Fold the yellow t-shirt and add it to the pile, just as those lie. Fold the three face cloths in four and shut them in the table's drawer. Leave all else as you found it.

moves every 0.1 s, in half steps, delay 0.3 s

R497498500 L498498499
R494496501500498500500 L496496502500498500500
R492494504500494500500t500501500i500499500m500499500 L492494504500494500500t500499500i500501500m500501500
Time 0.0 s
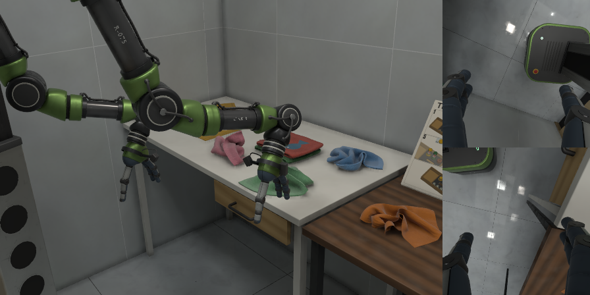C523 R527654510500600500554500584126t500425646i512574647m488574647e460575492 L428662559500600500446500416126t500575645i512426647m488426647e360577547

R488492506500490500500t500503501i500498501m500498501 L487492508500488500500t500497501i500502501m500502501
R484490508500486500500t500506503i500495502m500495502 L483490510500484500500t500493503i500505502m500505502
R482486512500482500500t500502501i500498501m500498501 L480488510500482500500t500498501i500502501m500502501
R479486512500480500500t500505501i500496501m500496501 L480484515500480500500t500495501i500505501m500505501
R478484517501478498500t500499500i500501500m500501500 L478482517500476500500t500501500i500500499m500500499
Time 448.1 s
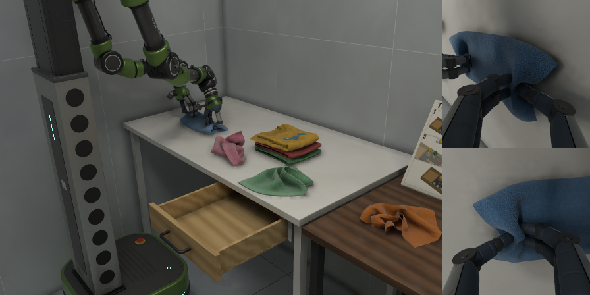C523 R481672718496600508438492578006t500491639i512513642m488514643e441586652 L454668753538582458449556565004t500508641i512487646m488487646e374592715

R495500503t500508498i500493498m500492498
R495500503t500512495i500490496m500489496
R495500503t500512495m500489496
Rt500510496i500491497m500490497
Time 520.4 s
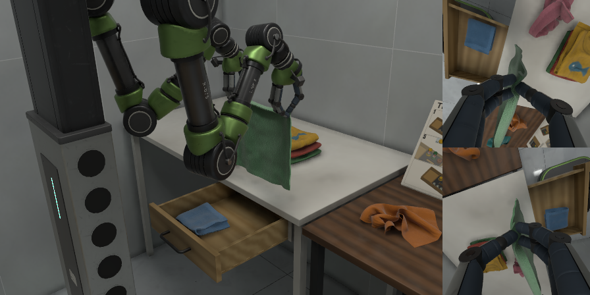C523 R543603554501600508410505456000t500494642i512507644m488509645e489609493 L509603596509600499563495578000t500507643i512492646m488491646e432608571

hold
hold
hold
hold
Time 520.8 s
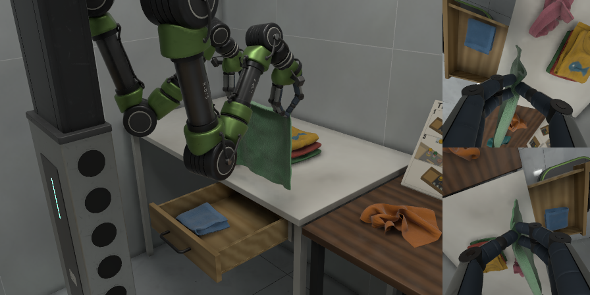C523 R543603554501600508410505456000t500494642i512507644m488509645e489609493 L509603596509600499563495578000t500507643i512492646m488491646e432608571

hold
hold
hold
hold
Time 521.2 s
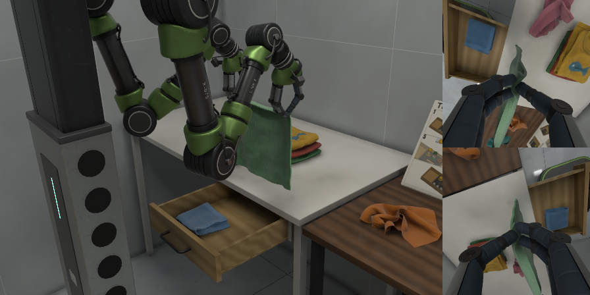C523 R543603554501600508410505456000t500494642i512507644m488509645e489609493 L509603596509600499563495578000t500507643i512492646m488491646e432608571

hold
hold
hold
hold
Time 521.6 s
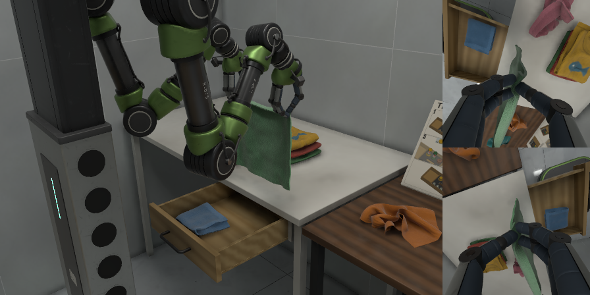C523 R543603554501600508410505456000t500494642i512507644m488509645e489609493 L509603596509600499563495578000t500507643i512492646m488491646e432608571

hold
hold
hold
hold
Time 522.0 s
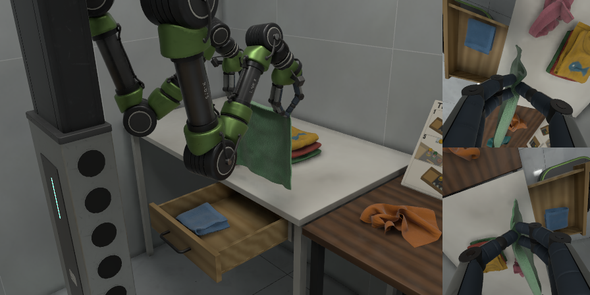C523 R543603554501600508410505456000t500494642i512507644m488509645e489609493 L509603596509600499563495578000t500507643i512492646m488491646e432608571

hold
hold
R494506495 L494506495
R489516491 L489516491
R486524489 L486526489
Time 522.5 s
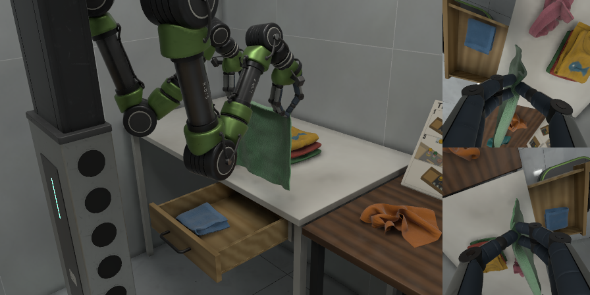C523 R543603554501600508410505456000t500494642i512507644m488509645e489609493 L509603596509600499563495578000t500507643i512492646m488491646e432608571

R486530489 L486530489
R491534493 L491534493
R498536499499500502500 L498534499499500502500
R516534515499500504500 L517534514496500502500
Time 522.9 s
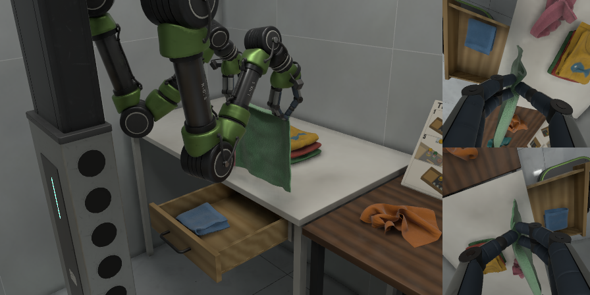C523 R542605553501600508410505456000t500494642i512507644m488509645e487609490 L508605595509600499563495578000t500507643i512492646m488491646e429608570

R535530530498500506500 L535532527495500503500
R547530537498500506500 L546530539495500503500
R550532539498500506500 L548530540495500503500
R546532536499500504500 L546532539495500503500
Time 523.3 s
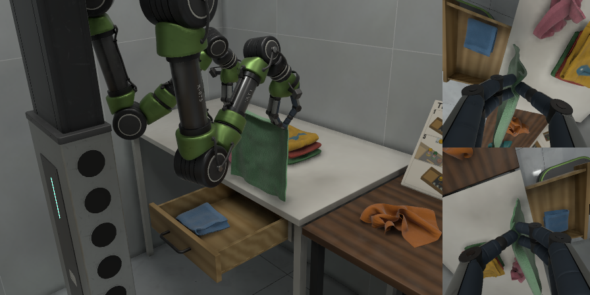C523 R541612553500600508410504456000t500494642i512507644m488509645e484610487 L507611595508600499563496578000t500507643i512492646m488491646e425609570

R541534535499500504500 L540534534
R538536532498500503500 L539536531498500503500
R539538531 L538538530498500503500t500491496i500508496m500509496
R538538530499500502500 L538540532496500502500t500494497i500507497m500507497
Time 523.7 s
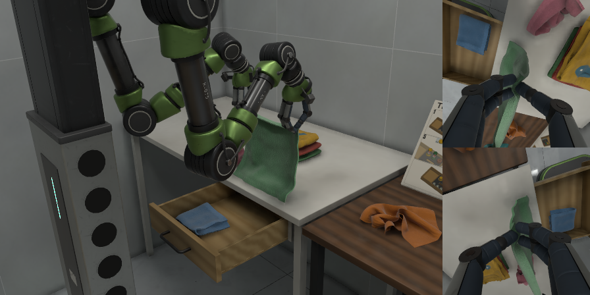C523 R550618560496600506410499456000t500494641i512507644m488509645e490609493 L516618602505600495563501578000t500507643i512492646m488491646e432608573

R538540530499500504500 L538540532
R537540531 L537540531497500500500t500493497m500508497
R538542530 L538540530t500490496i500509496m500510496
R536542528499500502500 L536542528499500502500t500492497i500508497m500508497
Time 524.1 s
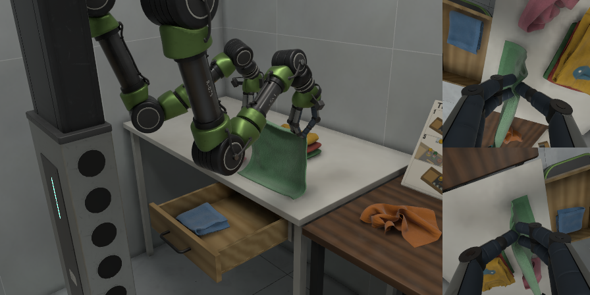C523 R558625566494600504410496456000t500494641i512507644m488509645e494607498 L524625608503600493563504578000t500507643i512491646m488491646e437606575

R535542527 L535542527499500502500t500494497i500507497m500507497
R533540526 L532540527t500491496i500509496m500509496
R530538523500500500500 L529538525t500492497i500508497m500508497
R527532521 L524532521498500499500
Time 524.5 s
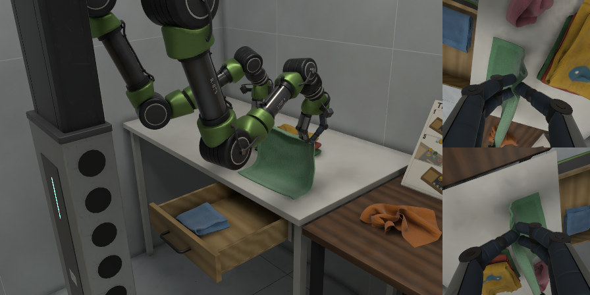C523 R565633571491600503410494456000t500494641i512507644m488509645e499606502 L531633614502600491563506578000t500507643i512491646m488491646e442604578

R519526518500500500500 L520528516t500494497i500507497m500507497
R515520514 L517522514500500500500t500493497m500508497
R511516509 L513516510500500500500
R506510505500500500500 L506508505
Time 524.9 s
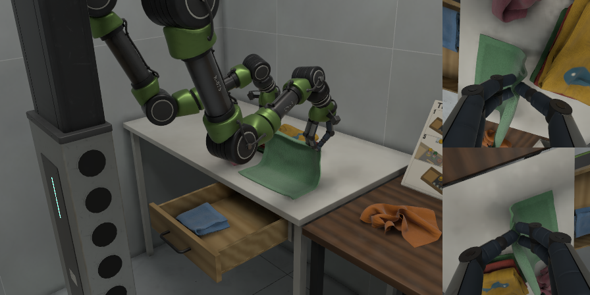C523 R571640576490599503410492456000t500494641i512507644m488509645e503604505 L537640619501599490563507578000t500507643i512491646m488491646e446603580

L502502501
hold
hold
hold
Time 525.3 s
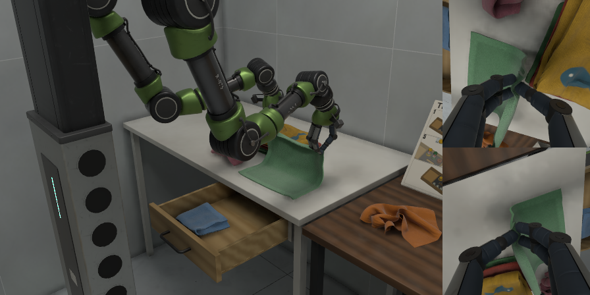C523 R573644578490599503410492456000t500494641i512507644m488509645e505603507 L540643621501599489563508578000t500507643i512491646m488491646e449601582

hold
hold
R498496499
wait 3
R494500498 L492502497
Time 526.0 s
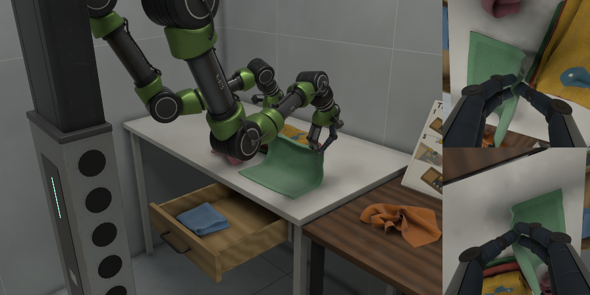C523 R573644578490599503411492456000t500494641i512507644m488509645e505603507 L540644621501599489563508578000t500507643i512491646m488491646e448601582

R487504497 L487504495
R479508494501500498500 L481508492501500498500
R473510489502500497500 L476510489504500498500
R470514484504500495500 L471514482505500497500
R468516480503502492500 L469518478505500497500
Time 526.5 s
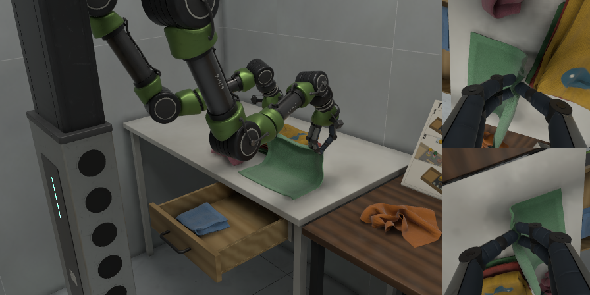C523 R573644578490599503411492456000t500494641i512507644m488509645e504603507 L539644621501599489563508578000t500507643i512491646m488491646e448602581

R466522476503502492500 L467522474507500495500
R464524474503500492500 L465524473507500495500
R465526473503500492500 L465524473507500495500
R467528474503500492500 L467526474507500495500
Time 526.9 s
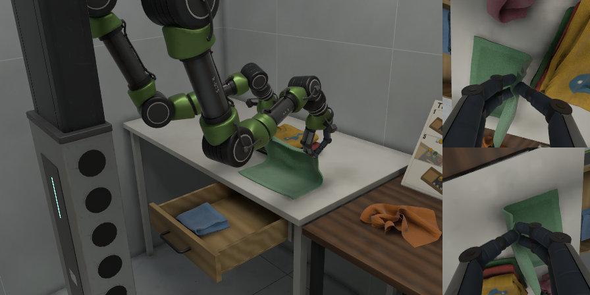C523 R568646576493600504410496456000t500494641i512507644m488509645e499606502 L534647618503600492563505578000t500507643i512491646m488491646e442604579

R469528475503500492500 L469528475507500495500
R470530477503500492500 L470530477507500495500
R470532477505500494500 L470534477507500495500
R472536478503500492500 L472536478508500493500
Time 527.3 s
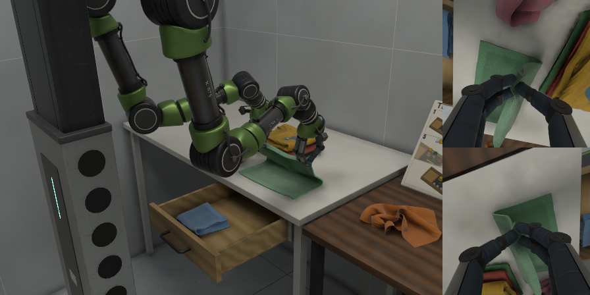C523 R562651571498600506410501456000t500494641i512507644m488509645e492608495 L528651613506600496563499578000t500507643i512491646m488491646e433607574

R473536479505500491500 L473536479508500493500
R473536479505500491500 L473536479507500495500
R475536480503500492500 L475536480507500495500
R476534482504500495500 L476536482505500494500
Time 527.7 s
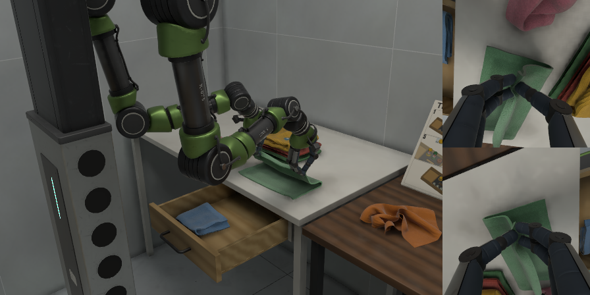C523 R557657567502600509410506457000t500494642i512507644m488509645e485610488 L523657609509600501563494578000t500507644i512491646m488491646e424609571

R480532484504500495500 L480532484504500495500
R483526486504500495500 L483526486504500495500
R486522489502500494500 L487520487
R488516493 L489516491504500498500
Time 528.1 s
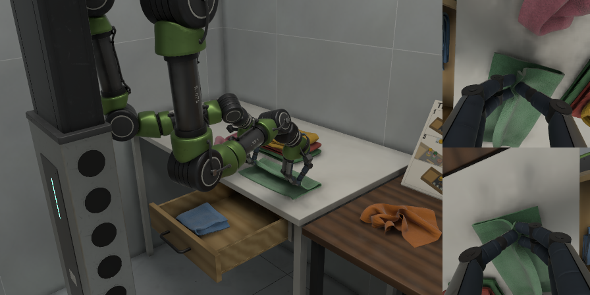C523 R553664564507599511411511457000t500494642i512507644m488509645e480610482 L519664606513599505562488577000t500507644i512491646m488491646e417610569

hold
hold
R498500499 L498500499
hold
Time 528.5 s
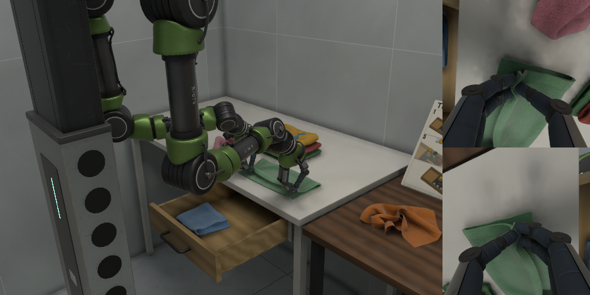C523 R550668562510599513411515457000t500494642i512507644m488509645e478610478 L517668604515599507562486577000t500507644i512491646m488491646e413610568

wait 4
Lt500493497
R497498498t500510496i500492497m500490496 L497498498t500496498i500504498m500504497
R495498496t500498501i500502500m500500499 L495498496t500503501i500499500m500499500
R492498497t500490504i500508502m500507502 L495498493t500509502i500493501m500493500
R492498497t500488504i500509502m500508502 L493498492i500494501m500494501
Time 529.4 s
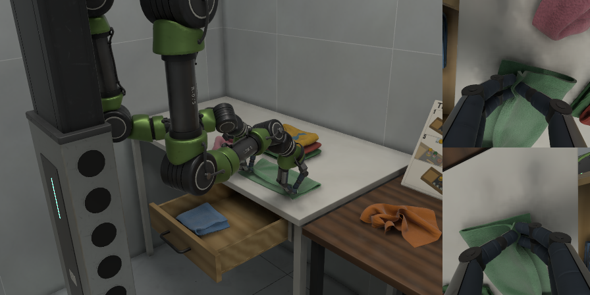C523 R550669562510599513411515457000t500494642i512507644m488509645e477610478 L516669604515599507562485577000t500507644i512491646m488491646e413610568

R492498497t500486503i500511502m500510502 L493498492t500511501i500491500m500491500
R492498497t500494501i500506501m500505501 L493498492t500505500i500496500m500496500
R491498495t500495500i500506500m500506500 L495498493t500507500i500493500m500493500
R491498495 L495498493t500503500i500496500m500496500
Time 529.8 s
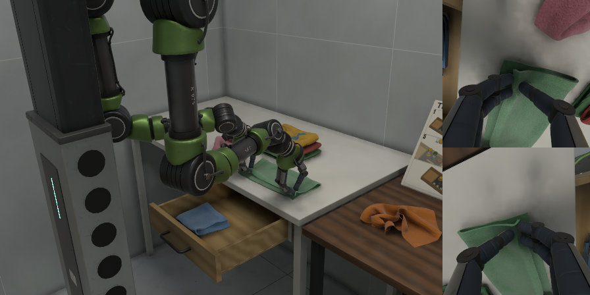C523 R549669561510599513411515457010t500486645i512513646m488513646e477610477 L516669603515599507562485577010t500514645i512487647m488487646e412610567

R491498495t500495500i500505500m500505500 L494498495t500506500i500494500m500494500
R492498497t500497500i500503500m500503500 L494498495t500503500
R492498497t500495500i500505500m500505500 L495500493t500506500i500494500m500494500
R494498495 L495498493t500504500
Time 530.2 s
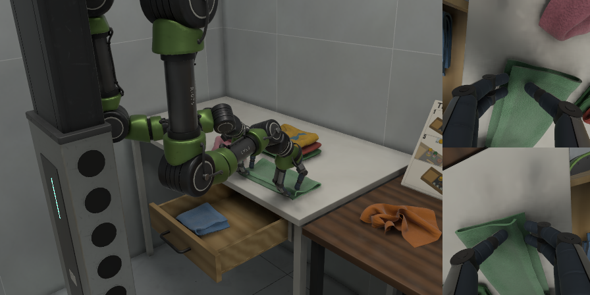C523 R548669561510599513411515457025t500478646i512521647m488521647e476610476 L515669602515599507562485577025t500522645i512480647m488480647e411610567

R495490496 L497490495
R497480498 L497480498
R497468500 L497468498
R498462499 L497460498
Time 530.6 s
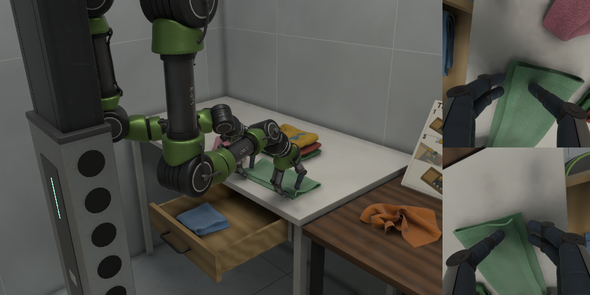C523 R547668560510599513411515457033t500474646i512525647m488525647e476610475 L514669601515599507562485577034t500526646i512475647m488475647e410610567

R497458498 L497458498
R494458495 L494458495
R492462494 L492462494
R492468494 L492470494
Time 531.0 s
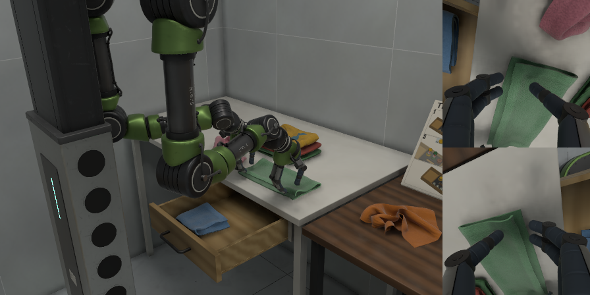C523 R546664560510599513411515457037t500472646i512527647m488527647e475610475 L514664601515599508562485577038t500528646i512473647m488473647e410610567

R495480496500504503500 L496482499497496500500
R501490498500510503500 L499490502497490500500
R506496499501516506500 L502494504496482499500
R507498501502520507500t500499500i500501500m500501500 L503496505493476499500
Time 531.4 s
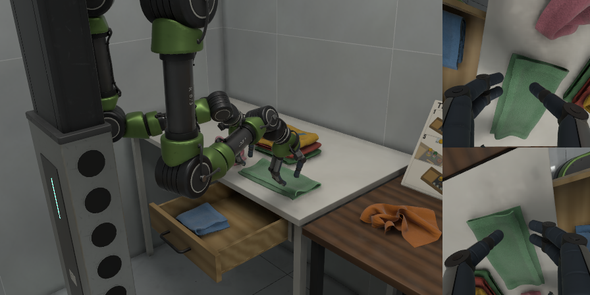C523 R546658559510599513411515457037t500472646i512527647m488527647e475610474 L513658600515599507562485577038t500528646i512473647m488473647e409610567

R507496501503524510500 L505496507490470500500
R510496500503530512500 L507496508490466500500t500501500i500499500m500499500
R510496500505534514500 L505496509490460500500
R512494501503538515500 L505494509490458500500
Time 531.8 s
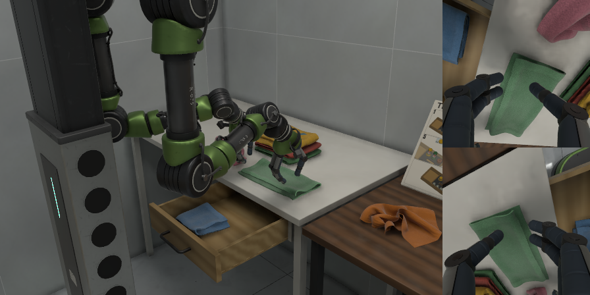C523 R546656559508599513407512465037t500472646i512527647m488527647e476610475 L513656600514599506554487583038t500528646i512473647m488473647e411610567

R513494500503540515500 L507494511487456500500
R514494501503540515500t500499500i500501500m500501500 L507494511487456500500i500499500
R513496500503540515500 L507494511487456500500
R512494501503540515500 L505494509489456501500
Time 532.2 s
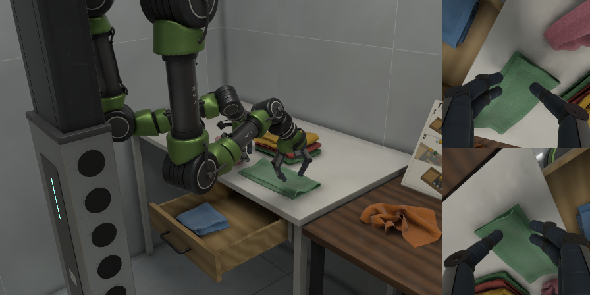C523 R548655559503599514402506482039t500471646i512527647m488527647e479610479 L514655602514599503536492593040t500529646i512472647m488472647e416610568

R513494500503540515500 L505494509489456501500
R513494500503540515500 L507494508487456500500t500501500i500499500m500499500
R513494500503540515500 L507494511488458499500
R513496500503540515500t500499500i500501500m500501500 L507494511488458499500t500501500
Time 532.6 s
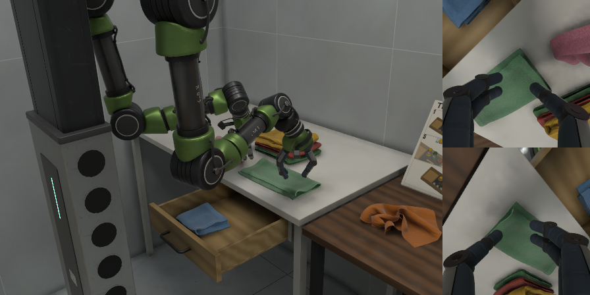C523 R550655560496599517401495510040t500471646i512528647m488528647e483610484 L516655604514599498506501600040t500529646i512472647m488472647e423609570

R513496500503538515500 L507494511487456500500t500501500m500499500
R512494501505538517500 L505496509487456500500
R513494500505540517500 L505494509489458501500
R513494500503540515500t500499500i500501500m500501500 L504496508490462500500i500499500m500499500
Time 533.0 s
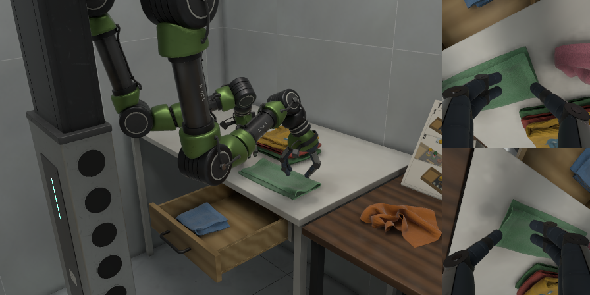C523 R553654560492598520407485535041t500470646i512528647m488528647e487610489 L517654606515599495479509597042t500530646i512471647m488471647e429608572

R510496500503538515500 L504494508490466500500
R510496500502534514500 L502496507492470501500
R508496499503528512500 L503496505493478499500
R507496501503524510500 L502496504496484499500
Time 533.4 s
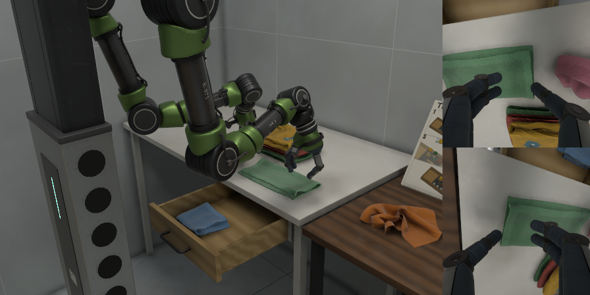C523 R555653560487596526421475556042t500470646i512529647m488529647e491609493 L519653608517598492454515587043t500530646i512471647m488471647e435607574

R506496499502520507500 L500498500497490500500
R503496500501516506500 L498498499
R501498498
hold
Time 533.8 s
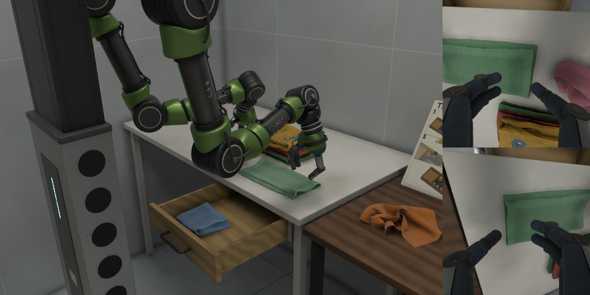C523 R557653561485594530434468568043t500469646i512530647m488530647e494608495 L520653609518598490441519579043t500530646i512470647m488470647e438606575

hold
hold
R499502502 L503504500502500501500
R498504503502500501500 L507510498503500502500
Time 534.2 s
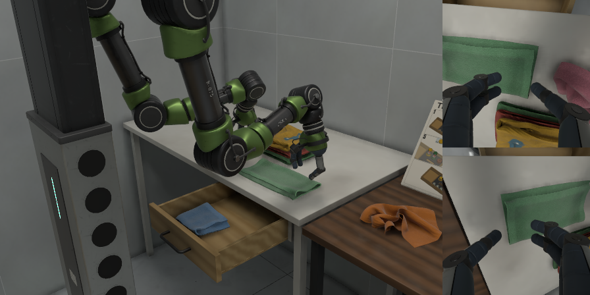C523 R558652561485594532441466573043t500469646i512530647m488530647e495608496 L520653609518598490439520577043t500530646i512470647m488470647e438606576

R498508506 L512518497503500505500
R497512508500500503500 L515524497505500507500
R497516510500500503500 L517530498507500508500
R497516510 L515532497508500509500
R497516510503500502500 L514534495508500509500
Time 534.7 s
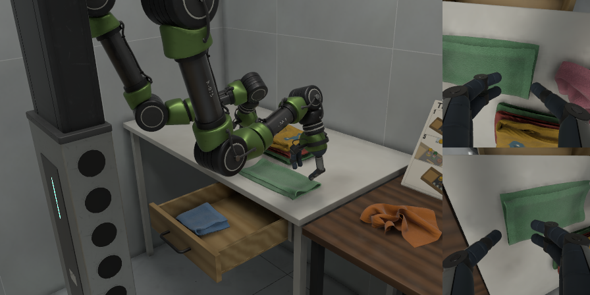C523 R558653561484593532442465573043t500469646i512530647m488530647e495607496 L521654609517598491439518577043t500530646i512470647m488470647e440605576

R495516509 L511534496508500509500
R497516510502498504500 L508534499508502509500
R497516510 L507534498507502508500
R497516510 L501534498505500507500
